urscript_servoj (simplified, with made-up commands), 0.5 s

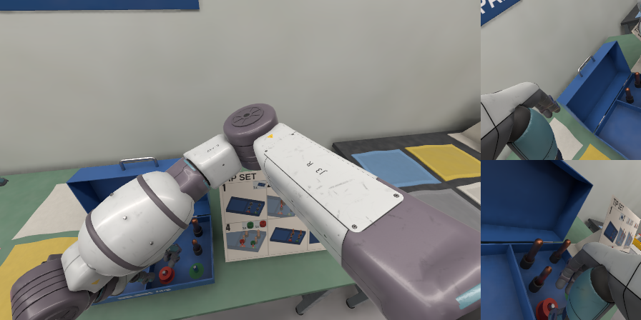R joints 106 -9 -110 111 -107 115 -6, 414 180 81, 3 -5 -100, 63 -78 6, 36, tips 22 30 154, 30 86 154, 6 86 154. L joints 79 110 -52 125 108 -52 -10, 487 496 357, 1 1 -100, -90 44 -1, 119, tips 22 14 152, 30 -130 154, 6 -130 154. Torso joints 480. Base. Head -10 42. Camera 198 -15 650, 73 -13 -67, -17 -98 0
right: servoj([1.8523, -0.1550, -1.9219, 1.9453, -1.8663, 2.0117, -0.1073])
right: rq_move(179)
right: set_thumb([0.022, 0.030, 0.154])
right: set_index([0.030, 0.086, 0.154])
right: set_middle([0.006, 0.086, 0.154])
left: servoj([1.3869, 1.9142, -0.9070, 2.1753, 1.8780, -0.9022, -0.1730])
left: rq_move(0)
left: set_thumb([0.022, 0.014, 0.152])
left: set_index([0.030, -0.130, 0.154])
left: set_middle([0.006, -0.130, 0.154])
set_torso([0.480])
set_base([0.000, 0.000, 0.0000])
set_head([-0.1740, 0.7319])

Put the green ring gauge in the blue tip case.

right: servoj([1.9381, -0.1302, -1.8577, 2.0110, -1.7910, 2.0118, -0.1099])
right: rq_move(147)
right: set_thumb([0.022, 0.023, 0.153])
right: set_index([0.030, 0.093, 0.154])
right: set_middle([0.006, 0.093, 0.154])
left: servoj([1.3881, 1.9151, -0.9054, 2.1761, 1.8786, -0.9032, -0.1724])
set_base([0.000, 0.000, -0.0001])
